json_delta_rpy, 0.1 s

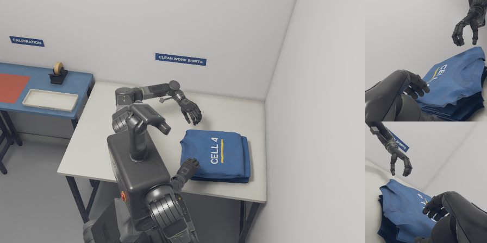R 271 86 923, 46 32 -83, 69 46 56, 46, tips 15 16 125, 21 77 125, 4 77 125, -13 78 122, -28 80 110. L 418 360 921, 13 -55 -83, -22 80 -56, 46, tips 14 -16 125, 21 -77 125, 4 -78 125, -12 -78 121, -28 -80 110. Base. Camera -226 -778 2444, 30 58 -76, 91 -42 4

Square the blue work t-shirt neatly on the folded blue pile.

{"right": {"position": {"x": 4.7, "y": -2.1, "z": 7.0}, "rotation": {"roll": -1.3, "pitch": 2.1, "yaw": -1.9}, "grip": 0.49, "ring": {"ring_x": 0.0, "ring_y": 1.1, "ring_z": 0.0}}, "left": {"position": {"x": 4.1, "y": -1.9, "z": 7.4}, "rotation": {"roll": 2.4, "pitch": 1.2, "yaw": 2.0}, "grip": 0.49}}
